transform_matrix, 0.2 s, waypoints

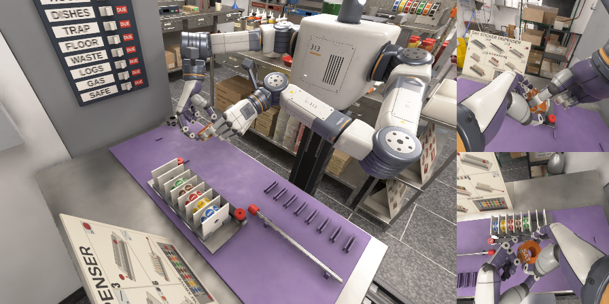R 600 -91 201, -19 64 -74, 81 -33 -49, 51, tips 15 12 124, 24 77 126, 6 78 125, -10 42 56, -22 42 51. L 594 -79 202, 49 -59 -64, -85 -49 -20, 45, tips 15 -6 125, 15 -87 125, 6 -43 74, -10 -40 66, -21 -39 59. Base. Camera 930 323 568, -55 -53 -65, -71 70 4
right matrix: 0.560 0.806 -0.193 0.600 0.694 -0.329 0.641 -0.091 0.453 -0.493 -0.743 0.201; gripper: 0.051; thumb: 0.015 0.012 0.124; index: 0.024 0.077 0.126; middle: 0.006 0.078 0.125; ring: -0.010 0.042 0.056; little: -0.022 0.042 0.051
left matrix: 0.197 -0.849 0.489 0.594 -0.641 -0.489 -0.591 -0.079 0.742 -0.197 -0.641 0.202; gripper: 0.045; thumb: 0.015 -0.006 0.125; index: 0.015 -0.087 0.125; middle: 0.006 -0.043 0.074; ring: -0.010 -0.040 0.066; little: -0.021 -0.039 0.059
base: 0.000 0.000 0.000

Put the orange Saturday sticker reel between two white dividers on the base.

right matrix: 0.560 0.806 -0.193 0.600 0.694 -0.329 0.641 -0.091 0.453 -0.493 -0.743 0.202; gripper: 0.036; thumb: 0.016 0.025 0.122; index: 0.023 0.071 0.124; middle: 0.006 0.071 0.124
left matrix: 0.198 -0.850 0.489 0.592 -0.636 -0.491 -0.595 -0.080 0.746 -0.193 -0.638 0.202; gripper: 0.039; thumb: 0.015 -0.009 0.124; index: 0.015 -0.082 0.125; middle: 0.006 -0.044 0.073; little: -0.021 -0.040 0.059
